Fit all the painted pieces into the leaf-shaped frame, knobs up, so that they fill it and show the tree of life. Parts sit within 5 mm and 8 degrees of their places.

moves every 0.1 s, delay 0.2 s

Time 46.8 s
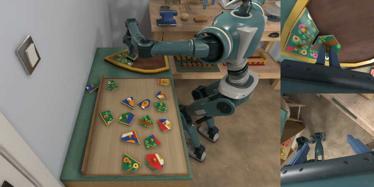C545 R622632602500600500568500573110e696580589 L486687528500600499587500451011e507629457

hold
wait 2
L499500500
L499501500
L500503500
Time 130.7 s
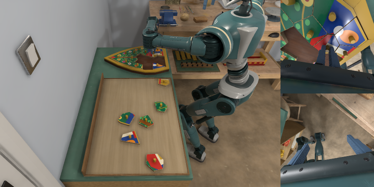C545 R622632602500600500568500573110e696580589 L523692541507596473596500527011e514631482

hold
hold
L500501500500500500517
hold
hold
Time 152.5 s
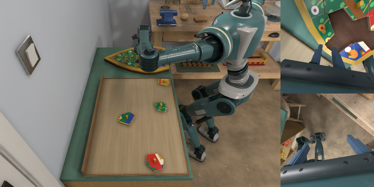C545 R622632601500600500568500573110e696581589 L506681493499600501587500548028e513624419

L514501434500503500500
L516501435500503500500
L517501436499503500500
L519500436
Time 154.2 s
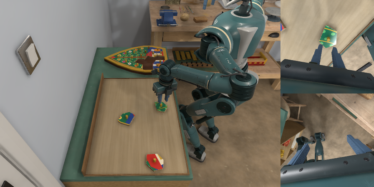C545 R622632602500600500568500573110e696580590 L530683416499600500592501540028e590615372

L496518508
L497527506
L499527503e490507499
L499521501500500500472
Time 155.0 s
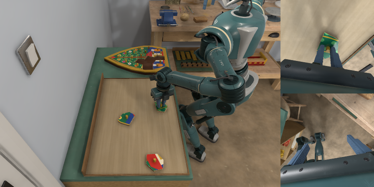C545 R622632601500600500568500573110e696580590 L529695419500600500592501540012e582617372

L500492501
L499483503
L494470514
L489463527500498500500
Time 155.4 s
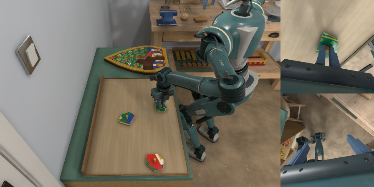C545 R622632601500600500568500573110e696580590 L529693419500600500592500540011e583616372

L483471544500494500500e452507504
L479485556501488499500e431510512
L477495563501483499500e420509523
L478499564500480500500e421506533
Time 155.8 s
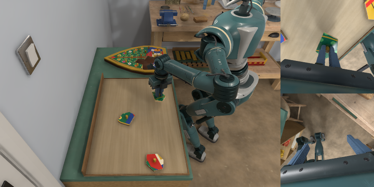C545 R623632601500600500568500573110e696580589 L523681433499600500589501545011e564618375

L481500564500479500500
L481499566500478501500
L483500564500478500500
L484500565501478500500
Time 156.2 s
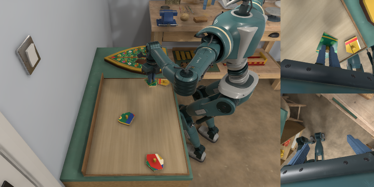C545 R622632602500600500568500573110e696580590 L514680459500600499573500569011e533621391

L485500565501479500500
L486499566501479501500e464502562
L488499566500479501500
L489500566500480501500
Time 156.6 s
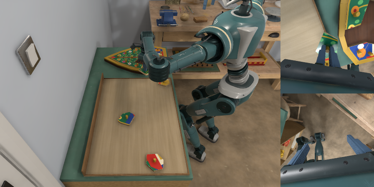C545 R622632601500600500568500573110e696580590 L507681487501600499548500588011e514623416

L491507560501486500500
L492513552501493500500
L495517532501497501500
L498518514
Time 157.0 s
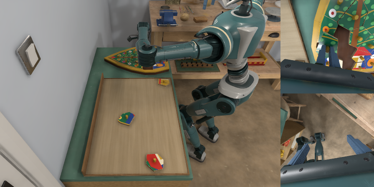C545 R622632602500600500568500573110e696580590 L503682513501600499526501597011e507625441

L499512502
L499505500
hold
hold
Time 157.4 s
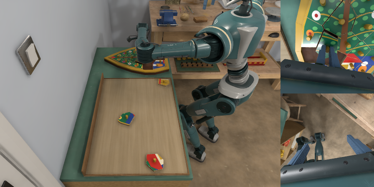C545 R622632601500600500568500573110e696580590 L502688519500600500524500597011e507627445

L500501500
L500502500
L500503500
L500505500
L500506500
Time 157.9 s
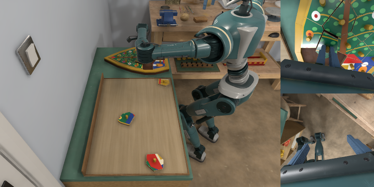C545 R622632602500600500568500573110e696580590 L502689519500600500524500597011e507627445

L499507500
L498506500
L498505499
L498503499
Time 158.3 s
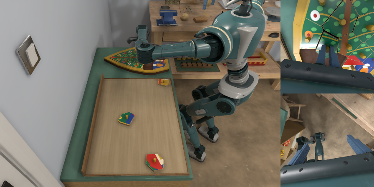C545 R622632601500600500568500573110e696580590 L502692519500600500524500597011e507628445

L498502499
hold
hold
L500501500500500500517
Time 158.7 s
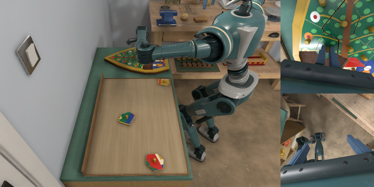C545 R622632601500600500568500573110e696580590 L501692519500600500524500597011e507629445

hold
hold
hold
L500499500
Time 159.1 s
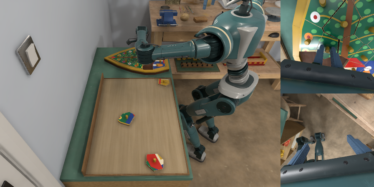C545 R622632601500600500568500573110e696580590 L501693519500600500524500597028e507629445

L500493500
L502485497
L511476486500500499500
L521473473499500497500
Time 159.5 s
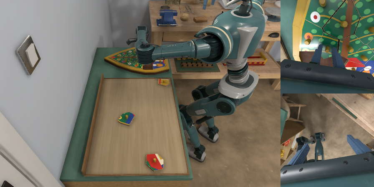C545 R622632602500600500568500573110e696580590 L501691519500600500524500597028e507628444

L530482461498500495500e505491463
L536493453498500492500e509494456
L539500449498500490500e512496455
L540501448497500490500
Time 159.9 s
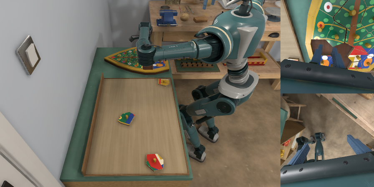C545 R622632602500600500568500573110e696580590 L511682507504600499524500597028e509624430

L540501448497500490500
L540499449497500490500
L538500452497500490500
L534501456498500492500
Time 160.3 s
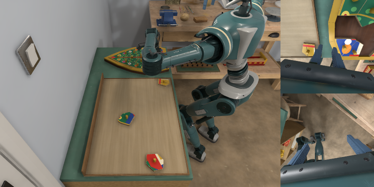C545 R622632601500600500568500573110e696581589 L527682486517598496524500597028e517624411

L524502468499500495500
L516502480499500497500
L507501491
hold
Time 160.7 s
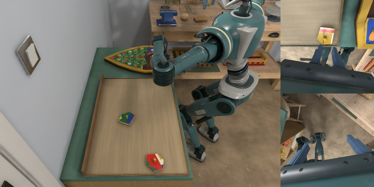C545 R622632601500600500568500573110e696581589 L540682470526596494524499597028e526623398

hold
L500500500
L500501500
L497504501
L493508501
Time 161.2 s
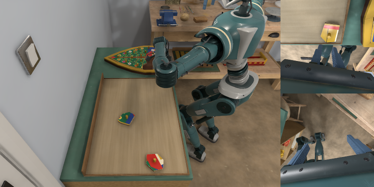C545 R622632601500600500568500573110e696581589 L541683468527596493524500597028e526623397

L493518501
L495526501
L497526501
L498520500500500500472
